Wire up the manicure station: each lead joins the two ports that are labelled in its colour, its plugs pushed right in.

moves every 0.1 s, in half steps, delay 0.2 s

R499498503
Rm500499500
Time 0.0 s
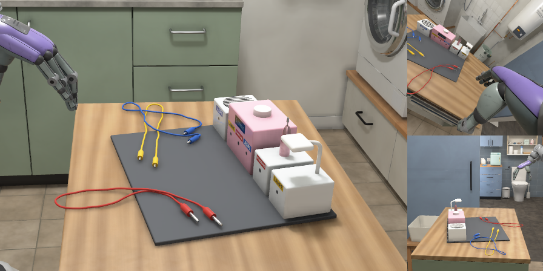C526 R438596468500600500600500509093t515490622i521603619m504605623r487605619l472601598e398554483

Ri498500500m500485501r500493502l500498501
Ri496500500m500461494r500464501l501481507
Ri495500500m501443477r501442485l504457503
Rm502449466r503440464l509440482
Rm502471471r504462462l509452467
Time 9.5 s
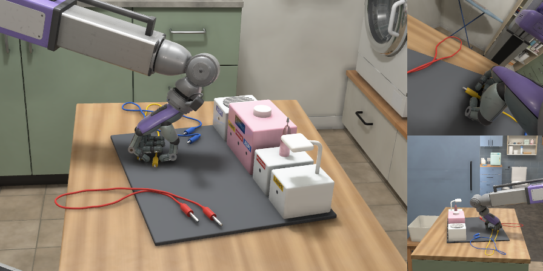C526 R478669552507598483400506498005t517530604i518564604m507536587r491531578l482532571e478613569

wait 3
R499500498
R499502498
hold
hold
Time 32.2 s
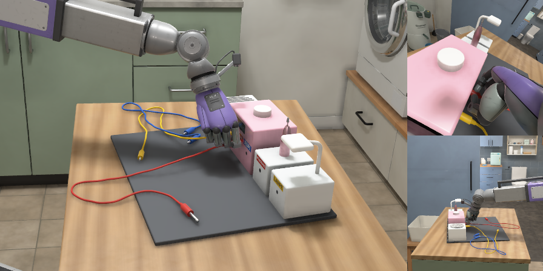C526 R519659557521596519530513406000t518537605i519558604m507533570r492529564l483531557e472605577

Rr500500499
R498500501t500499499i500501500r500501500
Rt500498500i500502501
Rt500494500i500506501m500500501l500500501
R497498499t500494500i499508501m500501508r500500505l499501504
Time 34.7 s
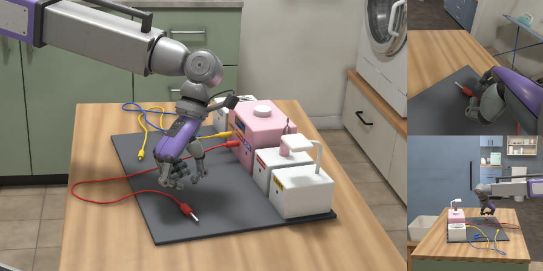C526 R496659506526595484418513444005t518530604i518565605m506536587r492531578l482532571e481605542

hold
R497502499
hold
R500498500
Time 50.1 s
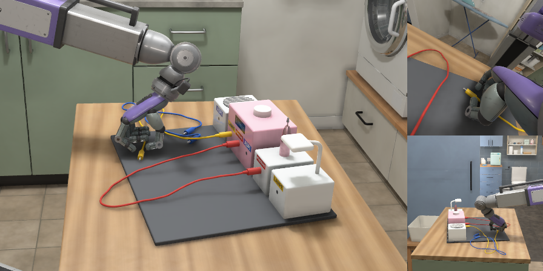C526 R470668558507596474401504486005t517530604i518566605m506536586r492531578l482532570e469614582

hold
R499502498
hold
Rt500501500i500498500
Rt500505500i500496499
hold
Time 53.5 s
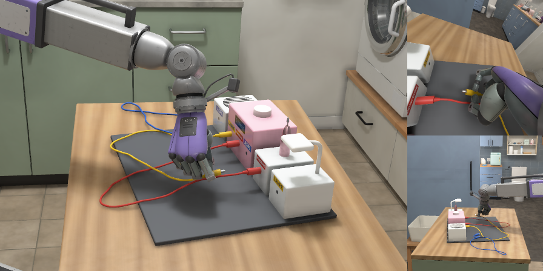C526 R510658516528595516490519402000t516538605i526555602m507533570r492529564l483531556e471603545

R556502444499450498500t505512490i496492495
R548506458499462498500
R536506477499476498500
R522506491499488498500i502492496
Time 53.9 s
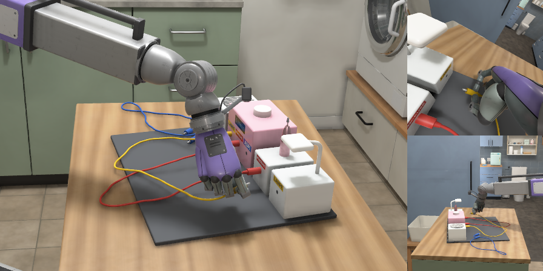C526 R521659505522595524525518405000t519538604i519556603m507533570r492529564l483531556e477604530

hold
R501500502t501508494i501495498m500500499
Rt500505496i500497499l501500500
hold
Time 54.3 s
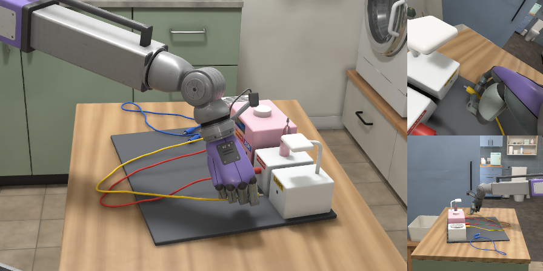C526 R524660504521595525530518406000t520538604i520557603m507533570r492529564l483531556e479605528

hold
hold
hold
R505496502499494498500
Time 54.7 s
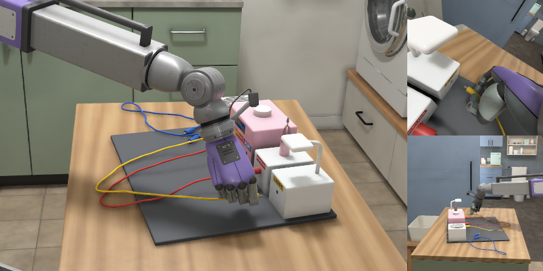C526 R524660504521595525530518406000t519537604i519558604m507533570r492529564l483531556e479605528

R514496503499488498500
R524496506499482498500
R530496510501478497500
R527496509502482499500
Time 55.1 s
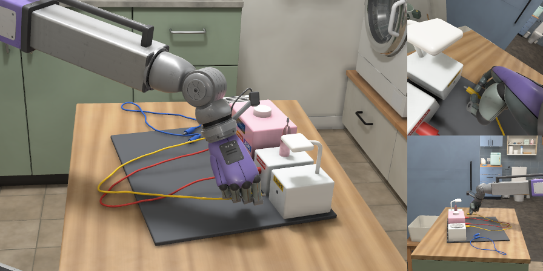C526 R528660505519594526539517410000t519537604i519558604m507533570r492529564l483531556e481605527

R520498507502490499500
R513498506t500505496
hold
R503496501
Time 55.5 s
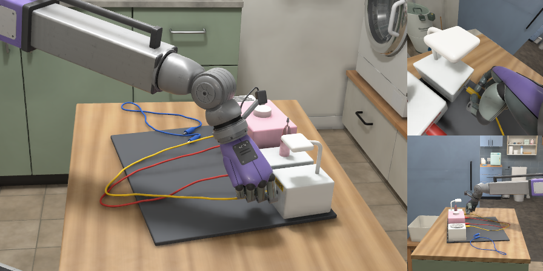C526 R532660506518594529545518413000t519537604i519558604m507533570r492529564l483531556e484605526

Rt500507495i501495497l500500501
Rt500506496
Rt500507495
Rt500508494i501494497l501500501
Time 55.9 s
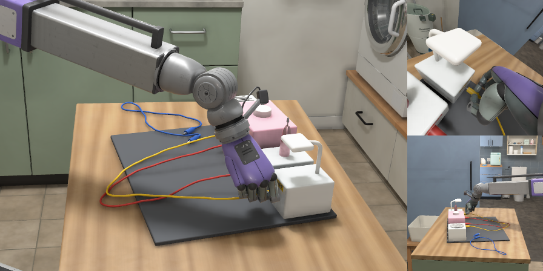C526 R532660506518594529545518413000t519537604i519557603m507533570r492529564l483531556e485605526

Rt500510493i501493496
Rt501511493i502492496
Rt501512492i502491495
Rt501513491i502490494
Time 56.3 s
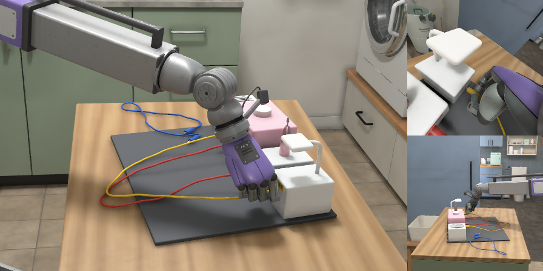C526 R532660506518594529545518412000t518538604i519557603m507532570r492529564l483531556e485605526

R501498504500508500500t501518487i502484489m500500501
R504498505500520500500t502518486
R507498506498526501500t503520485i503483488
R507498506500526500500
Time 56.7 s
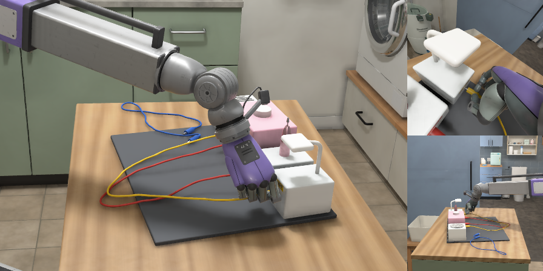C526 R532660506520594528539518410000t517538604i520557603m507532570r492529564l483531556e486605527

R506498504510518505500m500500499
R505500502525508510500
R506500500534502510500
R506500500536500510500
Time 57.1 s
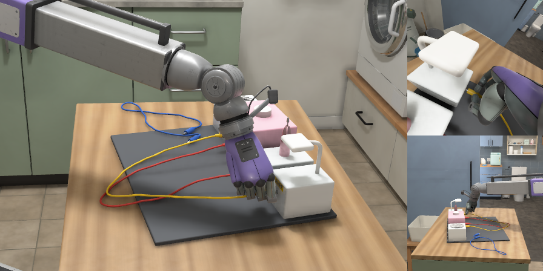C526 R533659507521592532526526407000t516538604i519557603m507532570r492529564l483531556e489603527

R506498500515500505500
R507498502486500497500
R506498504469500491500
R505500507463500488500
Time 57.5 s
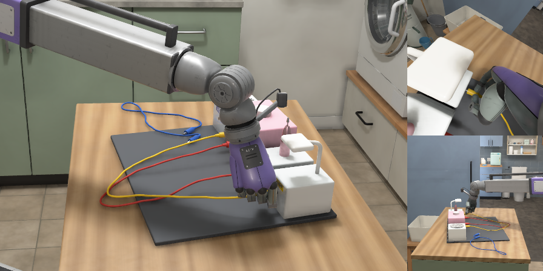C526 R533659507518590541525536410000t516538604i519557604m507532569r492529564l483531556e491602522

R505502507461500487500
R504502505463500488500
R508500503485500495500
R507502502515500505500
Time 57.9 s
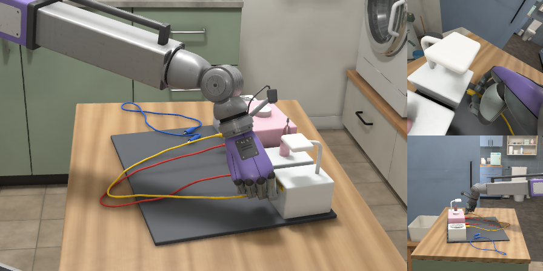C526 R533659507526595517527509404000t516538604i519557604m507532569r492529564l483531556e487606534

R508502499532500511500
R508500499537500512500
R508500499537500512500
R509500501537500512500
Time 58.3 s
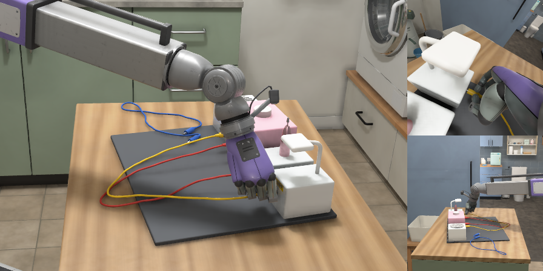C526 R534659507521592532526526407000t516538604i519557604m507532569r492529564l483531556e490604527

R507500502515498505500
R505500502486498497500
R504500505469500491500
R504500505463502488500
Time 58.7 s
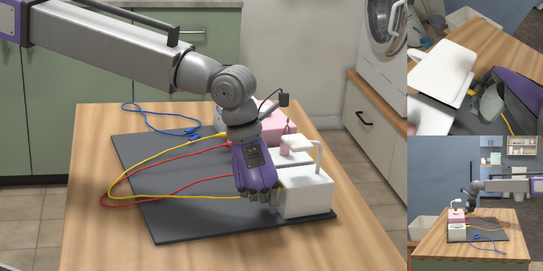C526 R534659507518589541526536410000t516538604i519557604m507532569r492529564l483531556e492602522

R504500505461500487500
R506500504463500488500
R506500504474500493500
R505500502488500496500
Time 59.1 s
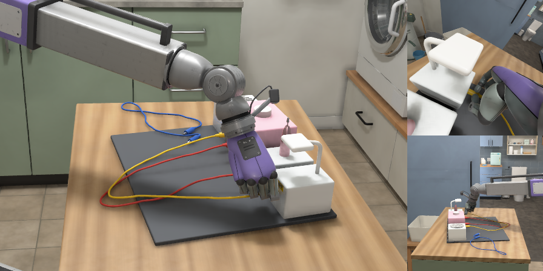C526 R534659507526595514527507404000t516538604i519557604m507532569r492529564l483531556e488606534

hold
hold
R502500499t503513491i502489493r500500499
R500500500t500502499i500498499r500500499l500500501
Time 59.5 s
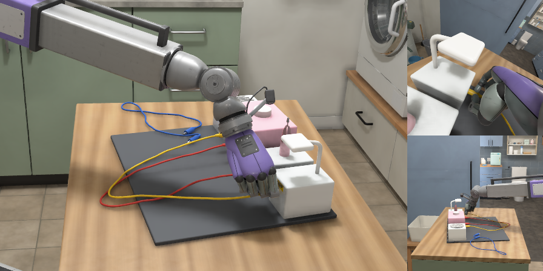C526 R535659507527595512527504404000t516538604i519557604m507532569r492529564l483531556e487607536

R500500500t499500500i499501500r499500500l499500500
Rt499499500r499500500l501500500
Rt500499500i499501501r500500499l501500500
Rt501498500i500502501r501500500l501500500
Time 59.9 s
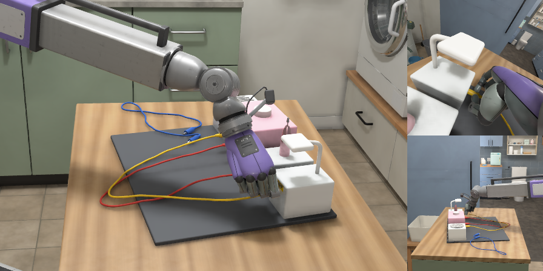C526 R535659507527595512527504404000t516537604i519558604m507532569r492529564l483531556e487607536

Rt500495500i499505501
R498498501t501491501i499509501m500500503r500501506l500500506
R496490500t501494501m500502511l500499507
R490482497t501498500i500503500m500501508l500501507
R478472493t501501499i500499500m500503509r499501507l500501504
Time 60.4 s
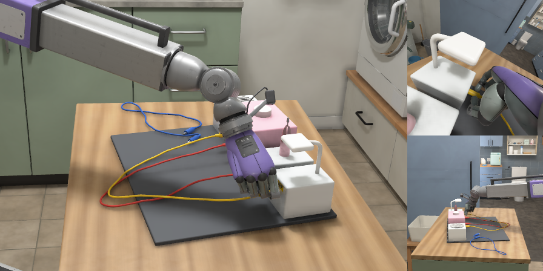C526 R535659507527596512527504404003t517530605i518565605m507532571r493529567l483531559e487607536

R464464490500498500500m499503508r499501507
R452464493501488502500m500501503r499501506l500500505
R447472501502476506500m500501503l500501506
R451486512501460508500m500501502
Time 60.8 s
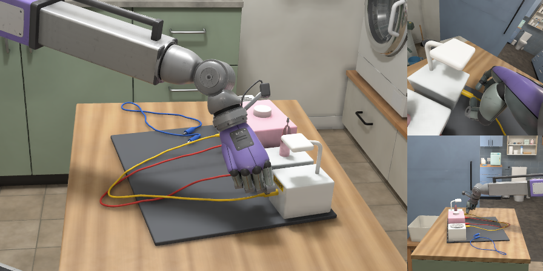C526 R529654506527596512529504404005t518530604i518566605m506535583r492530576l483531564e480601535

R457494523502446512500r500501501
R462498530503440514500m500501502l500501502
R463500531501436515500m500500502
R465502533499434513500
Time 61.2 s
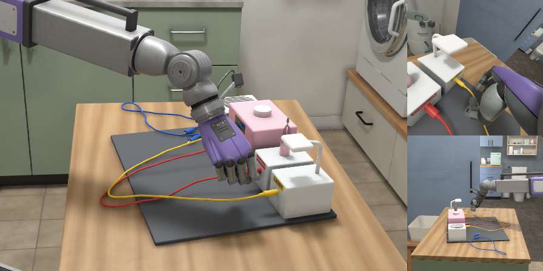C526 R519651509515597520556508418005t518530604i518565605m506536585r491531579l482532570e470598531

R466502534499434513500
R466502534498434511500
R471500535495434510500
R476500539495434508500
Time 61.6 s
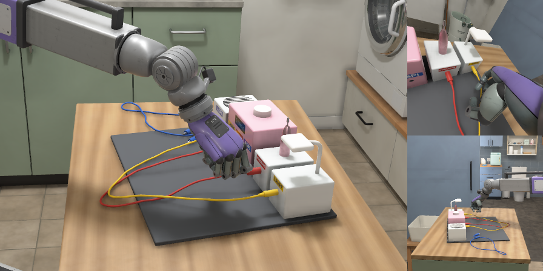C526 R512652516496598521586514452005t518530604i518565605m507536587r491532579l482532570e465597528

R482502541498434505500
R484502543499434503500
R487502544498434501500
R488502546498434501500
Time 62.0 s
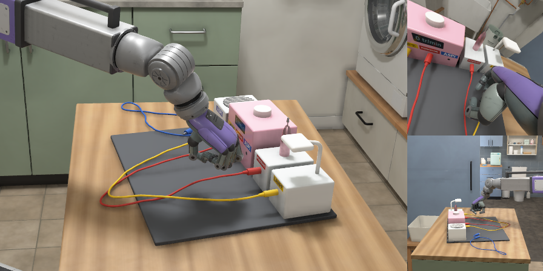C526 R507653524483598512598517496005t518530604i518565605m507536587r491532579l482532570e466597527

R488504546498434501500
R488502546498434501500
R487502544497434499500
R487502544499434498500
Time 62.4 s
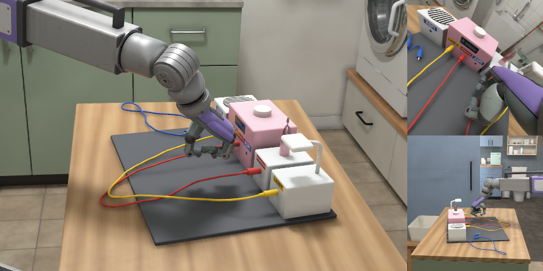C526 R504654533480598501590518541005t518530604i518565605m507536587r491532579l482532570e469597530

R486504546500434500500
R488502546500434500500
R488502546499434498500
R486502546499434498500
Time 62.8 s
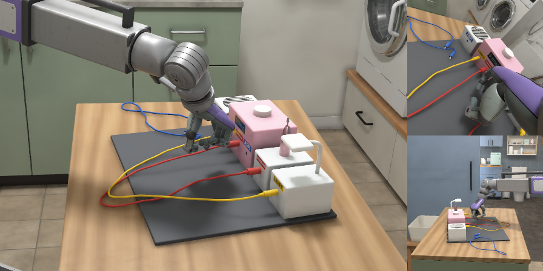C526 R501654541484598490561518577005t518530604i518565605m507536587r491532579l482532570e473598534

R485502544499434498500
R485502544500434500500
R486504546500434500500
R490504547500436500500
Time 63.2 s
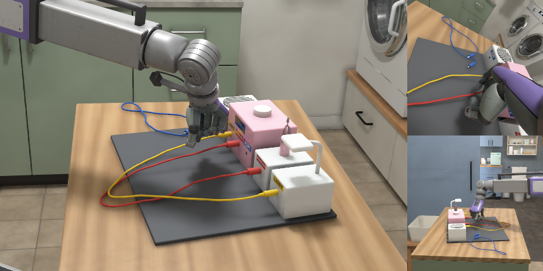C526 R499655551493598484519517597005t518530604i518565605m507536587r491532579l482532570e479598542

R495502547498436501500
R499502548499436503500
R502502551498436505500
R502502551498436505500
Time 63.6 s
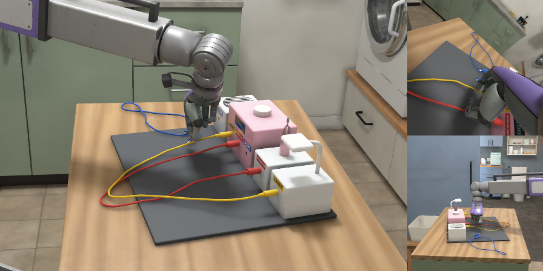C526 R498656560502598481473518594005t518530604i518565605m507536587r491532579l482532570e485599553

R502502551498436505500
R502502549498438505500
R503504548498438505500
R503510542498446505500
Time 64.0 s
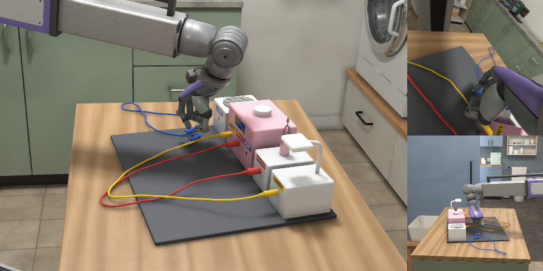C526 R499657571507598482433518572005t518530604i518565605m507536587r491532579l482532570e493600569

R502516533498458505500
R500518522500474504500
R499514509501488504500
R499508503
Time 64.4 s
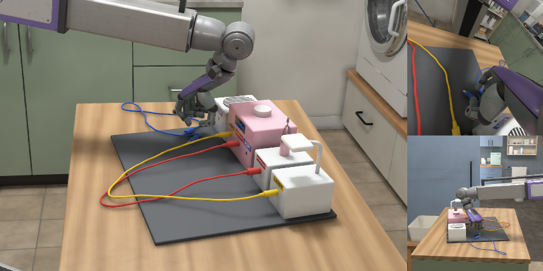C526 R500660579510598484411516542005t518530604i518565605m507536587r491532579l482532570e496603581

hold
R497498499500500500500
hold
hold
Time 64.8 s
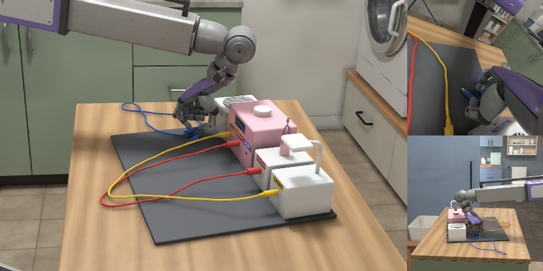C526 R500661580509598485410514540005t518530604i518565605m507536587r491532579l482532570e497605582

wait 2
R500508500501496502500
R500518500501494504500
R499528498502492506500
R497532499503490507500
R497526499502492506500
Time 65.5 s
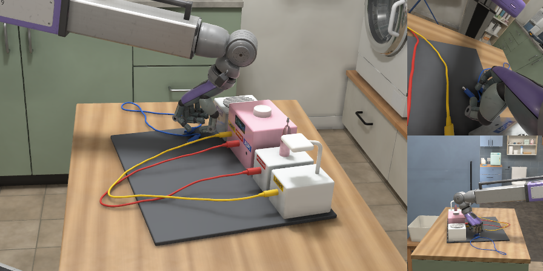C526 R500665580507599486408512537005t518530604i518565605m507536587r491532579l482532570e498608582

R498514501
R497504499
Ri500501500
hold
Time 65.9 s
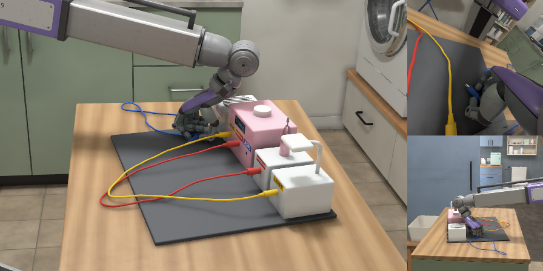C526 R500668580505599487406509534005t518530604i518564605m507536587r491532579l482532570e500612583

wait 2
Ri499501501
Rt500504500i500498501
Rt500505500i500496500
hold
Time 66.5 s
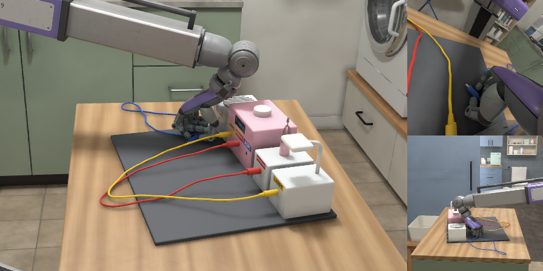C526 R500669580505599487406509534004t518531604i518565604m507536587r491532579l482532570e500612583

Rt500503500i501496500
Ri501496500
Rt500498500i501496499
Rt500500499i500498499r500499499
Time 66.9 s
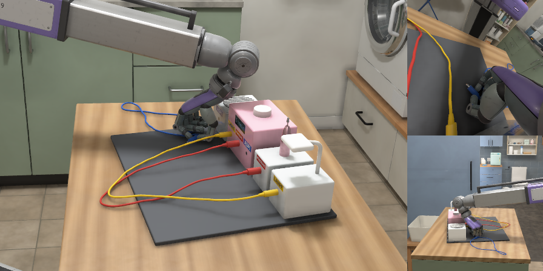C526 R500669580505599487406509534000t518535604i519560604m507536587r491532579l482532570e500612582

Rt501505496i501495497m500499497r500499496l501499498
Rt501511494i501492495m500498496l501499496
Rt501511494i502491494m500498496r500499496
Rt501512494i502489494m500498496r500499496l501499496
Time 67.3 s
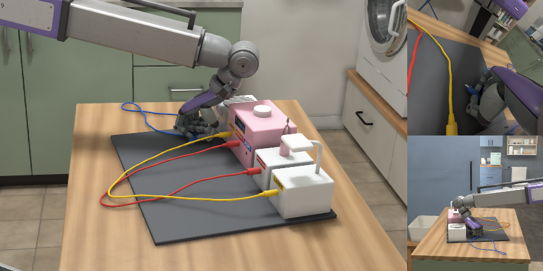C526 R500669580505599487406509534000t518536603i519558603m507535585r491531577l483532568e500612582

R497494497499500498500m500498496r500499496l501499496
R493486494498500494500t501512494m500499496r500499496l501500496
R489476489496500491500m500499496r500499496l501500496
R486466486496502489500m500499496r500499496l501500496
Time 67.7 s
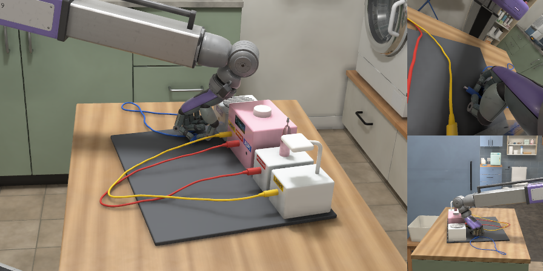C526 R499667579507599486407512534000t517537604i521557603m507533579r492530572l483531562e499611582

R483456485497506486500m500499496r500499496l501500496
R485454484498516488500t503512493m500499496r500499496l500500497
R489458483501532491500m500499496r500500496
R497462482502544495500
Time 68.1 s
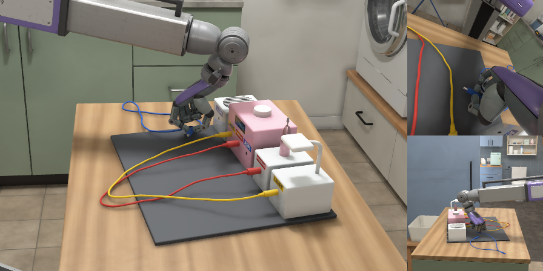C526 R497660576514598483410520539000t517537604i521557603m507532575r492528568l484531558e491602580

R503468480504552494500m500500497r500500497
R505470479504558494500
R504470477506560493500
R502472478506560493500t503512492m500501499r500500497
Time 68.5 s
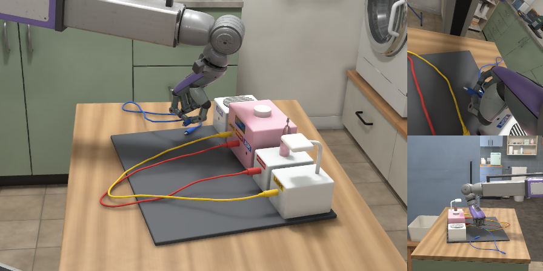C526 R497653572512597480431522569000t517537604i521557603m507531571r492528566l483531557e488596570

R503472480504558494500
R503472480502560495500
R503476480502560493500
R502484478500560496500
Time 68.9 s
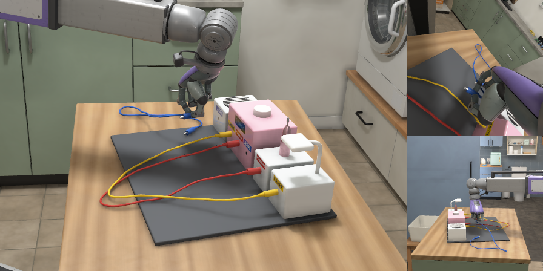C526 R498647568507598479467522592000t517537604i521557603m507532570r492528565l483531556e483591560

R503492480501558497500
R505496479499560498500
R503498480499562498500
R502498478499562498500t504512492
